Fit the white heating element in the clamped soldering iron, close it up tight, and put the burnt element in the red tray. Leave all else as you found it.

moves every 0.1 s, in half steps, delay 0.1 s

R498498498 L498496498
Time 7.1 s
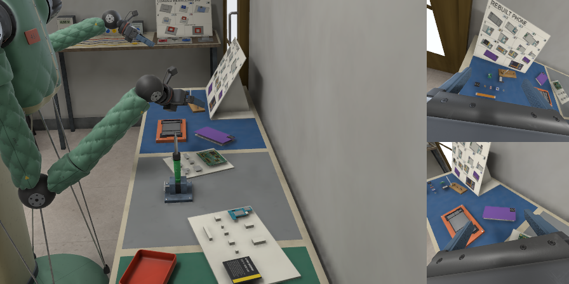C524 R478641644553551568584482448110e353691582 L427620796584553489502477403110e263628777

B495500500
B483500500
B468500500
B456500500
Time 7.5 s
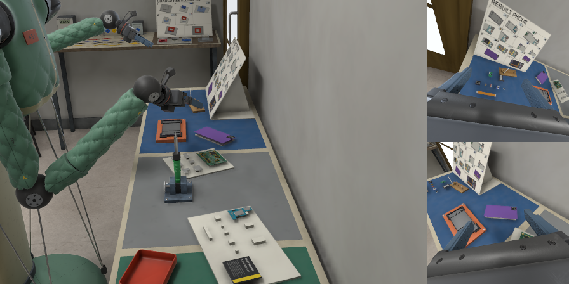C524 R474641644553552568584483448110e350691582 L424621796584553489502477403110e260628777

B449500500
B448500500
R504500498 B456500500
B468500500
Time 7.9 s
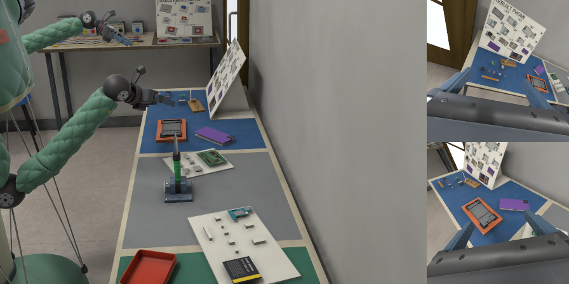C524 R449640645553551568584481448110e329691583 L399620797585552489502477403110e238628777

B482500500
hold
hold
hold
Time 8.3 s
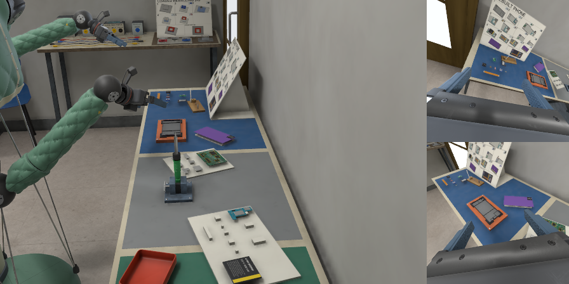C524 R445641645553551568584482448110e321691583 L394620797584553489502477403110e231628778

hold
hold
R496496482 L504494483500506498500e522526496
R502498462502500500500 L523496466502512498500e544548496
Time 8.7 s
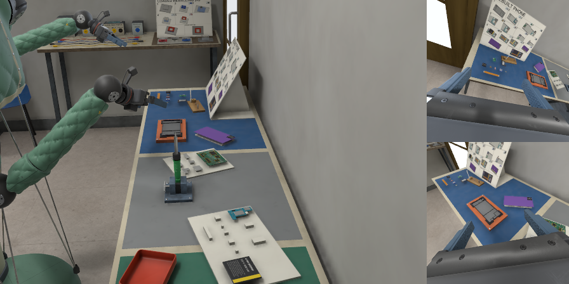C524 R444640645553551568584482448110e320691583 L394620797584553489502477403110e230628778

R506500441504502502500 L542494441504520498500e552536513
R505500427506502501500 L554494420504528496500e552510533
R502498419506502501500 L557492410503532494500e555496545
R502496417506502501500 L557490406505534493500
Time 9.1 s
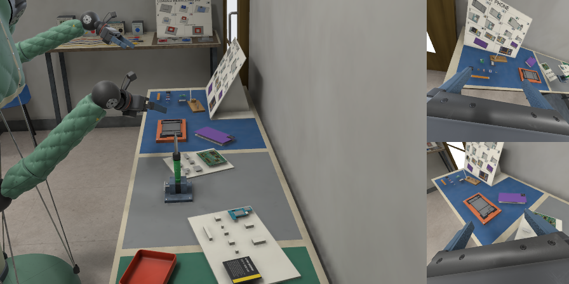C524 R445641634553550568583484447110e319691577 L403620785583551478487479403110e240635780

R500496422 L555490408505534493500
R502498419504502500500 L559492408503534494500
R504498421506502501500 L559492410503534494500
R504500419506502501500 L559492408505534493500
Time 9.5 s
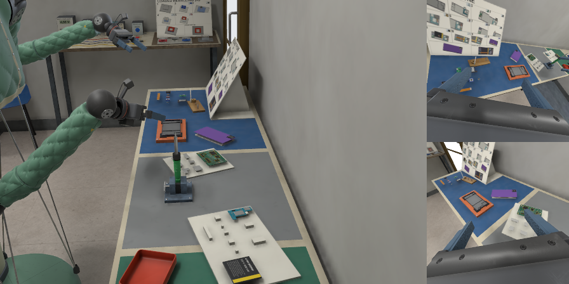C524 R446641614554547570583487445110e318692568 L418619762576548457459484410110e255633791

R504498417506502501500 L557492408505534493500e594472555
R502498417 L557492406503534494500e600468554
R502498419504502500500 L555492408503534494500e606466552
R502500421506502501500 L553492408506532495500
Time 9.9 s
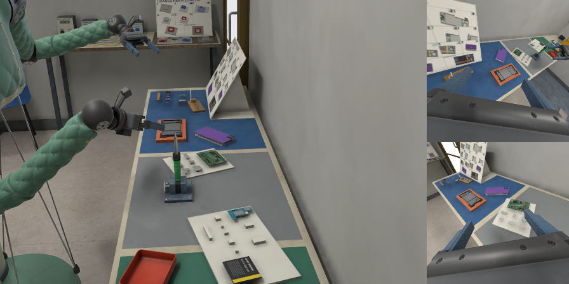C524 R447641596554545571582490444110e317691559 L431618742565547440437489423110e275627802

R502498423506502501500 L547492411506528495500
R503498427504502500500 L543492413506526497500
R501498434504502500500 L536494422506522497500
R500498444 L530496435506518497500
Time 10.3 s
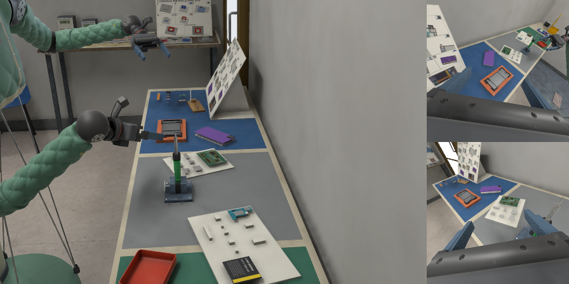C524 R448641580555543572581492442110e316691552 L442617723552548429422494438110e299618812

R499498450502502502500 L524496441506516499500
R501496450504502502500 L522494439506514501500
R501498450 L522496439506512501500e576534478
R501498448504500500500 L522498437508512499500e578576452
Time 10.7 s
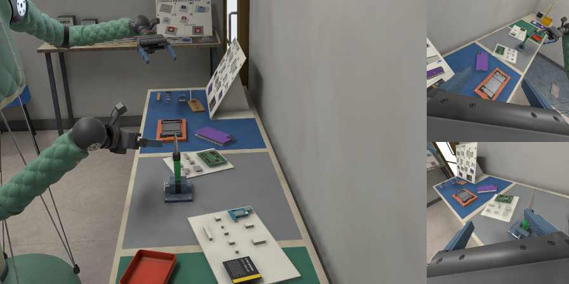C524 R449641569555541572581495441110e316690546 L448617710543552426415496447110e316613814

R503500447 L521498433508512499500e582582441
R504500439504502500500 L524498421510514501500e595560446
R505500433504502502500 L525498413512514503500e605538449
R515508434506502501500 L526498405515512505500
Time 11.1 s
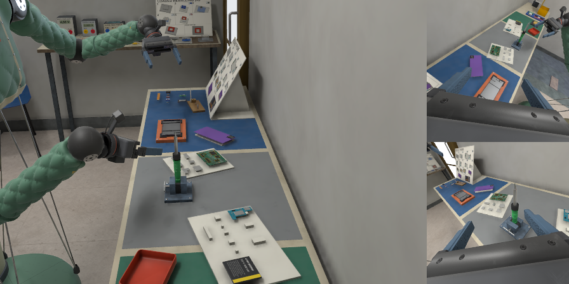C524 R450641559556540573581496441110e316688541 L453618697537556426411499455110e334627804

R529516445506502501500 L524500401515510505500
R540522480 L520500399517510504500
R544524514502502500500 L518500400519508506500
R533522529 L514500402519506506500
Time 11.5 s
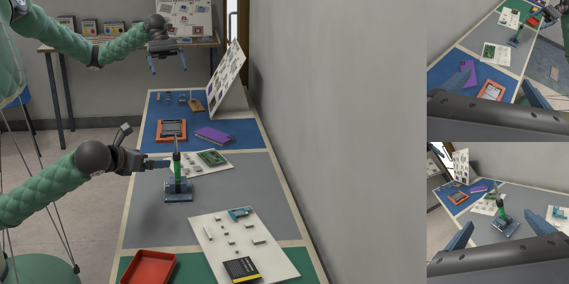C524 R457646549556538574580499440110e320687537 L459618672527567431407500464110e358632792

R523514526 L512502398519504506500
R509504513 L508500397521502506500e603512409
L508500397521500508500
L507502395521500508500
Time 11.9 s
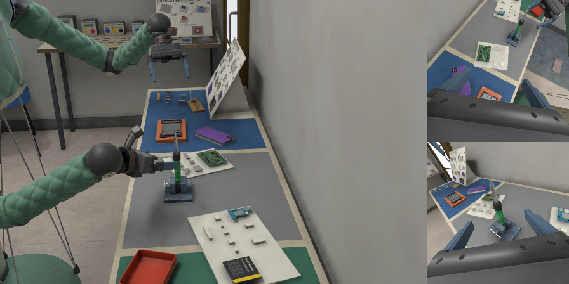C524 R462649554556537574580500439110e323687541 L462620650522578441406501466110e381634774

L508502399521500508500
L508502399523500508500
L506502401521500506500
L506500401521500506500e573484390
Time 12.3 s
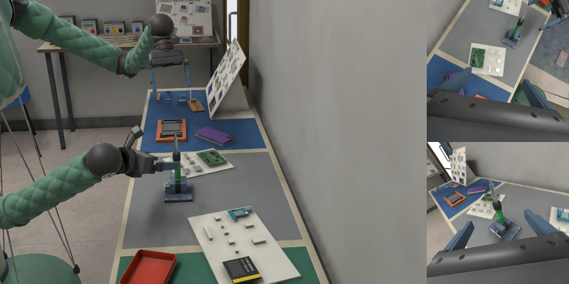C524 R462649553556537574579500439110e323688541 L465621628517588455406500466110e401632753

L508500401521500508500
L508500401521500508500
R498496502 L506500401521500508500e568448399
L506500401521502508500e569426409
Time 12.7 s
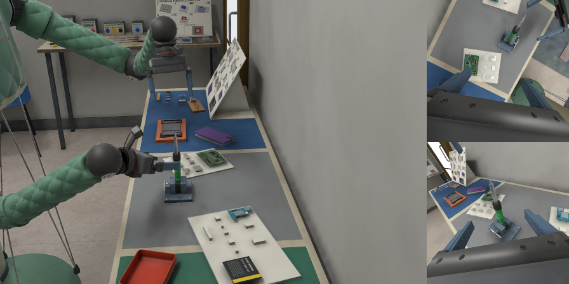C524 R462649553556537574579500439110e323687541 L467622605511595470406500466110e416627729

L508500405521502506500e568408415
L506500405521500506500e563400409
L507498407521500506500e555396404
L507496407519500506500e541410393
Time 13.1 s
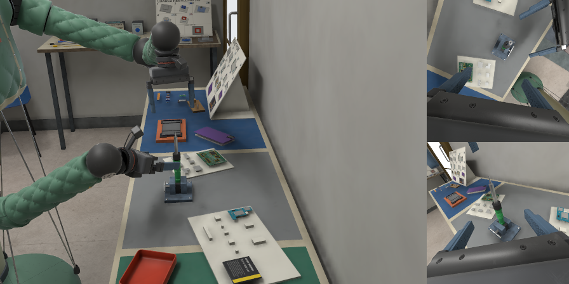C524 R462649553556537574579500439110e323688541 L468623586506599484406500467110e431607709

L505496413517500506500e529420394
L503498431515500505500e519438408
L504496457508500503500
L500498484504500502500
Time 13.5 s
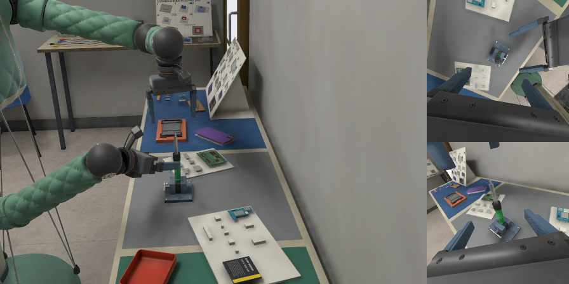C524 R462649553556537574580500439110e323688541 L470623566501600500406501467110e438589689

L498496498
hold
hold
hold
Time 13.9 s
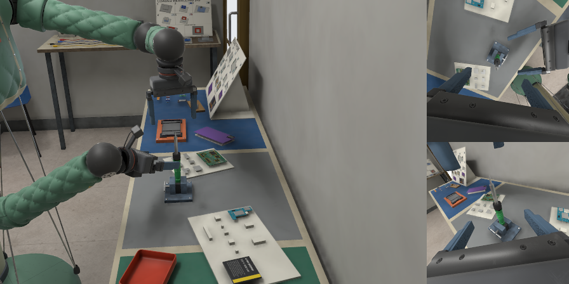C524 R462649553556537574580500439110e323688541 L470623564500600501406501467110e439588685

hold
R496496500 L496496502
R496494502 L496494504
hold
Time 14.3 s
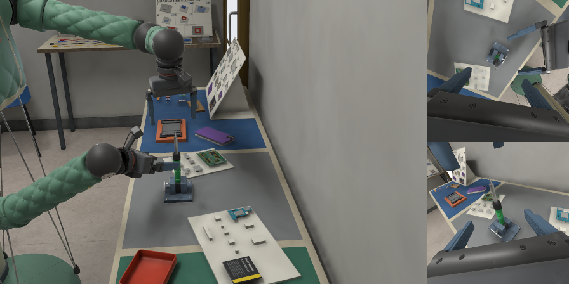C524 R462649553556537574579500439110e323688541 L470623564500600501405501467110e439588685

hold
hold
hold
L496506502500504500460
L498518504498510500460
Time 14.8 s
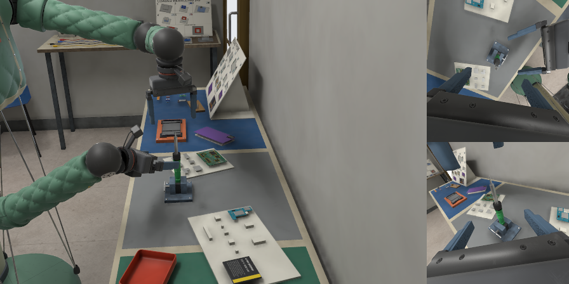C524 R462649553556537574579500439110e323688541 L470623564500600500405501467110e439588685

L498536504498518500460
L500552504500526500460
L500560504500530500460
L500564504500530500500
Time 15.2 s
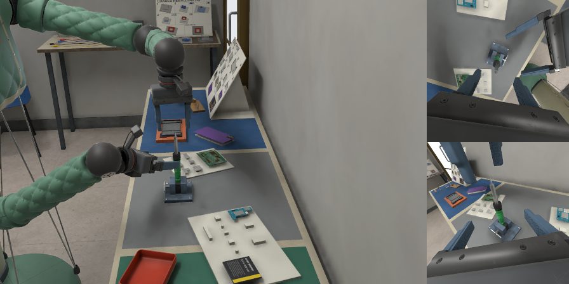C524 R462649553556537574579500439110e323688541 L470631565500600500402500480070e438591686

L501568506500532500500
L500560504500530500500
L498546504500528500500
L496532502498524500500
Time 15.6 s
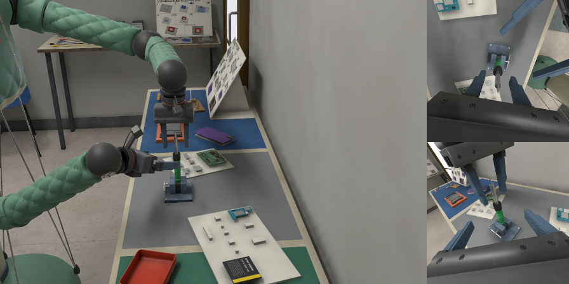C524 R462649553556537574579500439110e323688541 L471646565500600500400500504041e437595687

L496518502498518500500
L498510500500520498500
L498502500500552498500
L498498502500588500500e503488492
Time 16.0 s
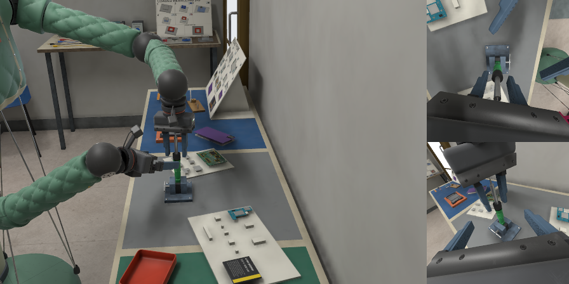C524 R462649553556537574579500439110e323688541 L471652565500600500402500521041e436597687

L498496502500606500500
L498496502500608500500
L498496502500608500500
L498498502500610500500
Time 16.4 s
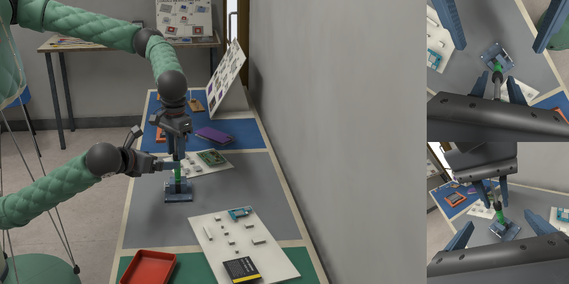C524 R462649553556537574579500439110e323688541 L471652565500600500441500581041e438592687

L498496502500610500500
L496496502500608500500e503488490
L498496502500610500500
L498496502500610500500
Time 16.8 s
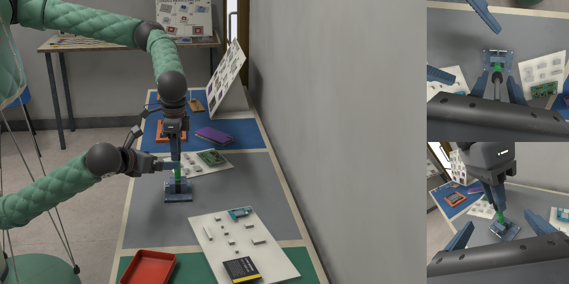C524 R462649553556537574579500439110e323688541 L471652565500600500509500600041e439587687

L498494502500608500500
L498496502500604500500
L498496502500566500500
hold
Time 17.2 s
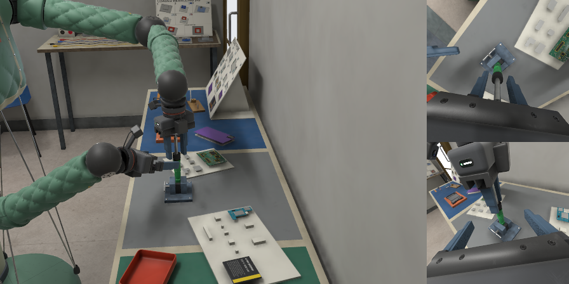C524 R462649553556537574579500439110e323688541 L471652565500600500585500552041e440582687

hold
hold
L498498498500500500460
L500498496500492500500
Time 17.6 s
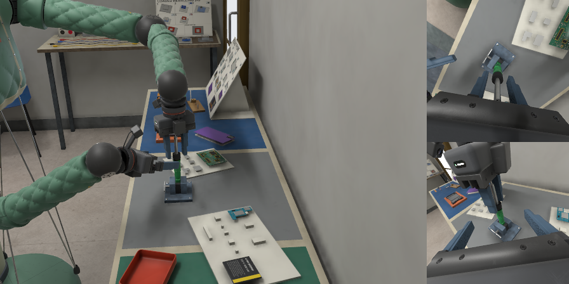C524 R462649553556537574580500439110e323688541 L471652565500600500590500545041e440582687

L500498498500456500500e495520488
L498496502500418500500
L496496502500398500500
L496496502500396500500
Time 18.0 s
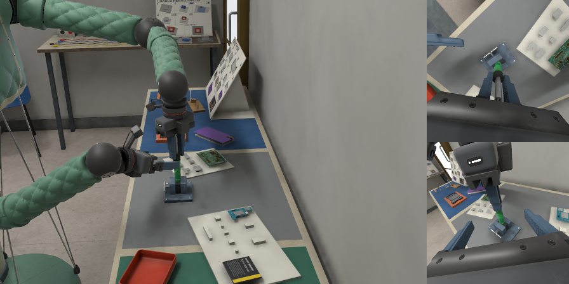C524 R462649553556537574580500439110e323687541 L471652565500600500564500577022e439584687

L496496502500394500500
L496496500498396500500e493532491
L496498500498396500500
L498498502500394500500
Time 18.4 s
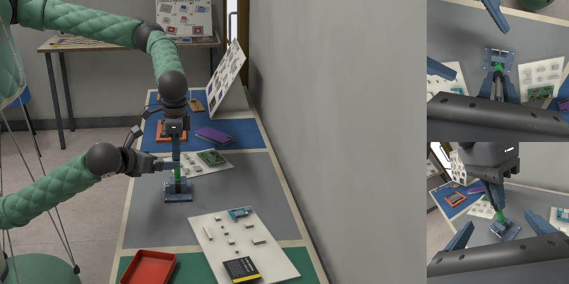C524 R462649553556537574580500439110e323688541 L471652565500600500500500600022e439588687

L498498502500394500500
L498498500500394500500
L498498500500396500500e489536489
L496498502498398500500
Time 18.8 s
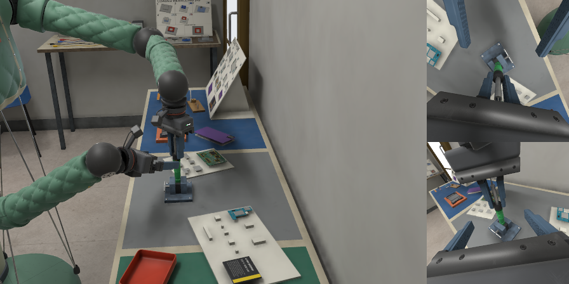C524 R462649553556537574580500439110e323688541 L471652565500600500421499562022e437592686

L496498502498396498500
L498498500500394500500
L498498500500396500500
L498498500500394500500
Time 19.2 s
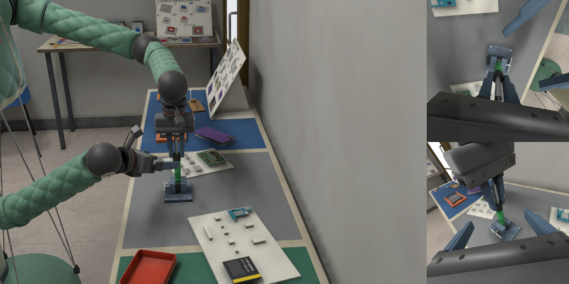C524 R462648553556537574580500439110e323688541 L471652565500600500401500488022e436599686

L498498500498394500500e485540487
L498498500498394500500
L498498500498396500500
L496498500498394500500
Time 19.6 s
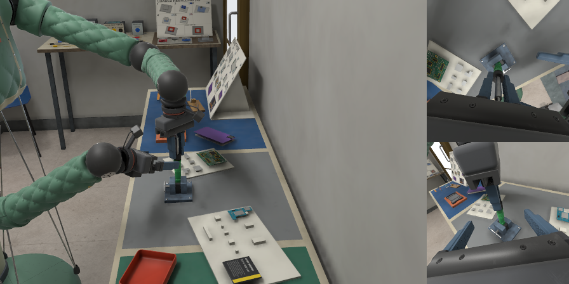C524 R462649553556537574580500439110e323688541 L471652565500600501439501421022e433605685

L496498500498396500500
L498498500498396500500e480542482
L498498500498396500500
L498498500498396498500
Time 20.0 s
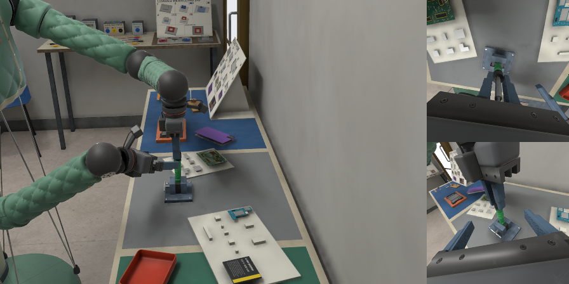C524 R462649553556537574579500439110e323688541 L471652565500600501513501401022e430613683

L498498500498394498500e476544478
L498496502498398498500
L498496502498398498500
L498498500498404500500
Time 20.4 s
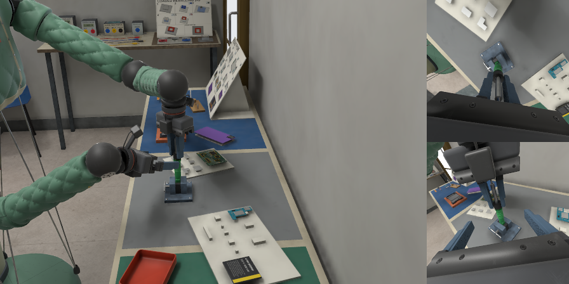C524 R462649553556537574579500439110e323688541 L471652565500600500580500440022e425622679

L498498500500440500500
L498498502500478500500
hold
hold
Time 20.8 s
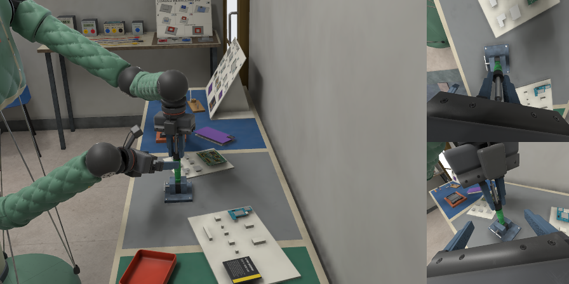C524 R462648553556537574580500439110e323688541 L471652565500600500596500473022e422627677

L498496502500500500511
hold
hold
hold
L498496502500508500500
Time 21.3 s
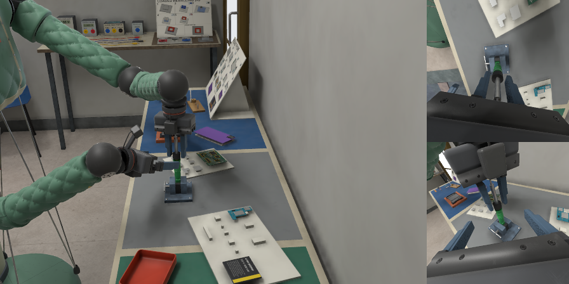C524 R462649553556537574580500439110e323688541 L471652565500600500596500473033e422627677

L498496502500544500500
L498496502500582498500e519470508
L498496502498602500500
L498498502498604500500
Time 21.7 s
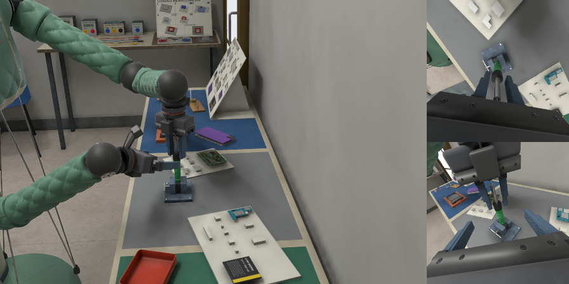C524 R462649553556537574579500439110e323688541 L471652565500600500583500444033e424623679

L498496502500604500500
L496496502500602500500
L498496502500606500500e517464504
L498496502500606500500
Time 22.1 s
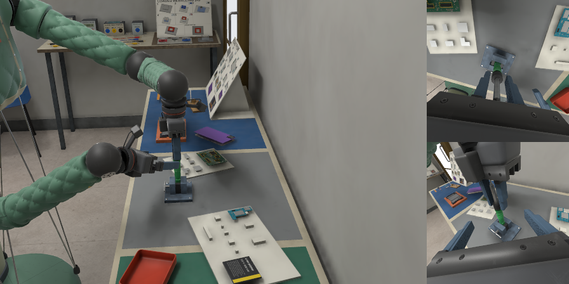C524 R462649553556537574579500439110e323688541 L471652565500600500509500400033e429614683

L498496500498606500500
L496496502498602500500
L498496502500604500500
L498496502500604500500e510474495
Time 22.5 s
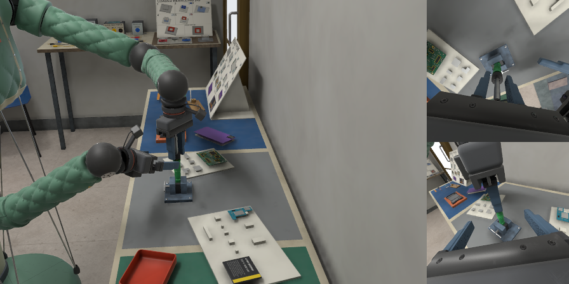C524 R462649553556537574579500439110e323688541 L471652564500600500442500418033e433606685

L498496502500602500500
L498496502500602500500
L498496502498606500500
L496496502498604500500
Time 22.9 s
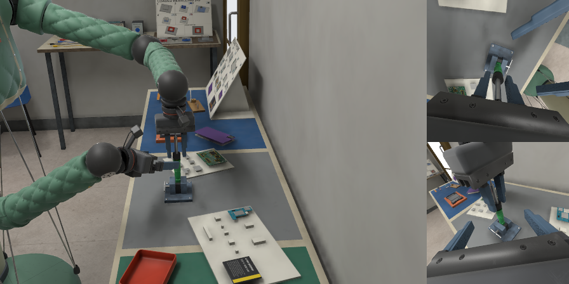C524 R462649553556537574579500439110e323688541 L471652564500600500401500483033e435599686

L498496502500602500500
L498496502500606500500e505482489
L498496500500606500500
L496496502500604500500
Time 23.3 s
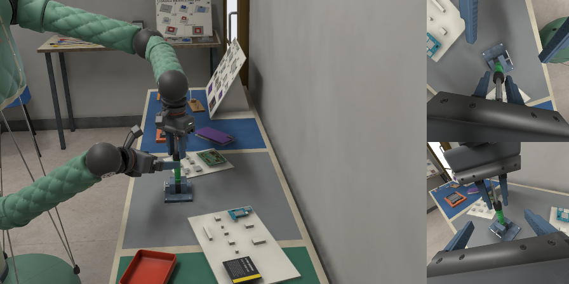C524 R462649553556537574580500439110e323688541 L471652565500600500425500566033e437593687

L496496502500604500500
L498496502500606500500
L498498502500604500500
L498496502500604500500e501492492
